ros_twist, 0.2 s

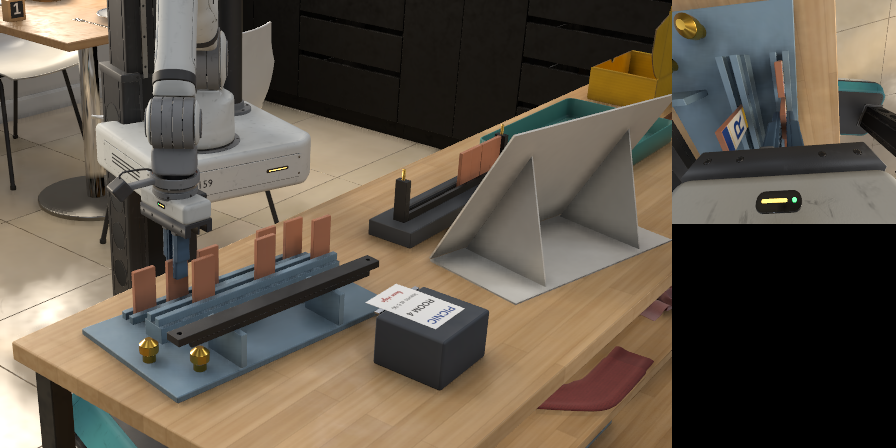R 498 -266 69, -1 0 -100, -99 -15 1, 6. Base. Camera 1706 -864 732, -74 54 -40, 58 82 4

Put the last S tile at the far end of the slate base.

twist: {linear: {x: 0.001, y: -0.001, z: 0.046}, angular: {x: 0.00, y: 0.00, z: 0.00}}
gripper: {position: 0.000}
cmd_vel: {linear: {x: 0.000, y: 0.000}, angular: {z: 0.00}}
